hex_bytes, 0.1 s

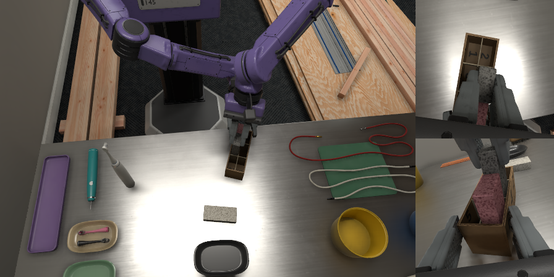R 104 748 419, 4 25 -97, -100 7 -2, 59. L 81 684 367, -11 91 -41, -97 0 25, 19. Camera 796, 0 88 47, 100 0 0

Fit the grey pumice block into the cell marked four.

8008008008008008007137EE80381B800800800FFA
